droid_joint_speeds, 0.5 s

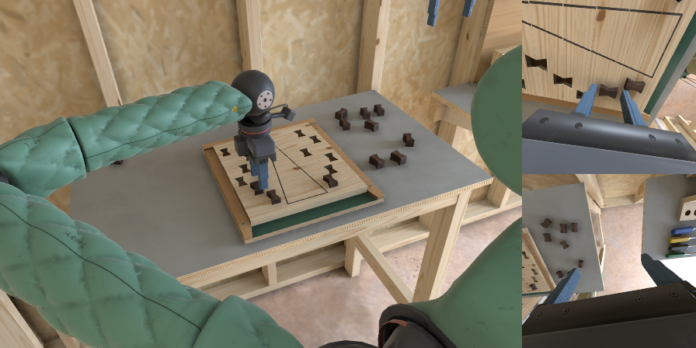R joints 134 64 -119 92 -72 101 -155, 743 -542 279, 0 0 -100, 0 -100 0, 110. L joints 103 39 -98 119 -81 85 -17, 645 68 64, 0 0 -100, -99 11 0, 43. Torso joints 526. Camera -42 360 641, 73 -32 -61, -44 -90 -6

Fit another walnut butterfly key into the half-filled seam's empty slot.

[0.00, 0.00, 0.00, 0.00, 0.00, 0.00, 0.01, 0.00, 0.00, -0.47, 0.04, -0.18, 0.03, -0.03, 0.36, 0.58, -0.001]
